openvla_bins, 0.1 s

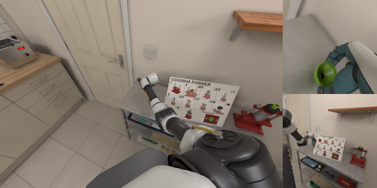R 72 -54 920, 0 67 74, 5 -74 67, 52, tips 15 9 125, 24 76 125, 6 76 125, -10 40 66, -22 39 59. Base. Head -27 48. Camera 698, 0 -67 -75

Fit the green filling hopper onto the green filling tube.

128 128 128 128 128 128 95 128 136 128 128 125 128 128 125 127 128 128 126 129 128 126 128 128 128 128 128
